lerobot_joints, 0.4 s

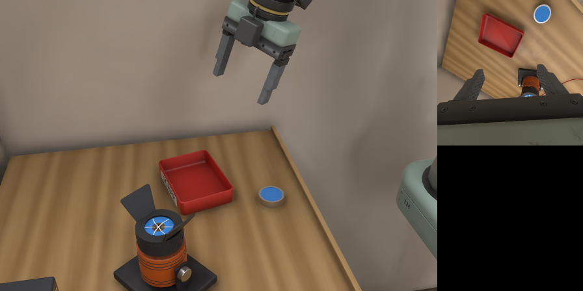R joints 38 -3 24 119 3 47 122, 454 -97 257, 29 -6 -95, -64 73 -24, 86. Torso joints 511. Camera 600 577 591, -13 -82 -56, -99 16 -1
{"j1.pos": 38.1, "j2.pos": -3.2, "j3.pos": 23.7, "j4.pos": 118.6, "j5.pos": 3.0, "j6.pos": 47.1, "j7.pos": 121.9, "grip.pos": 78, "t1.pos": 510.5}

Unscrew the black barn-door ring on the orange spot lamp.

{"j1.pos": 27.8, "j2.pos": 13.0, "j3.pos": 31.1, "j4.pos": 102.4, "j5.pos": -10.3, "j6.pos": 58.2, "j7.pos": 117.7, "grip.pos": 78, "t1.pos": 510.5}
